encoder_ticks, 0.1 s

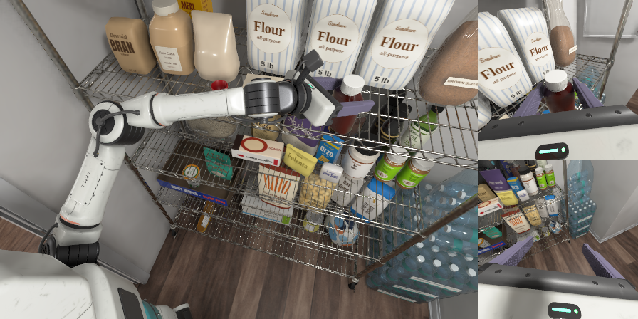R joints 5 61 23 137 -102 81 30, 437 -284 1090, 66 36 -66, 26 -93 -24, 128. L joints 133 25 -119 66 -97 44 49, 760 201 1373, 93 -3 -36, -3 -100 0, 75. Torso joints 388. Camera 330 -94 1782, 24 53 -81, 88 -47 -5
2099,2744,2308,3612,886,2974,2384,128,3565,2335,695,2795,939,2546,2601,75,388

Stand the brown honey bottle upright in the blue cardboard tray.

2099,2744,2309,3612,887,2974,2384,128,3564,2335,694,2795,940,2547,2600,83,388
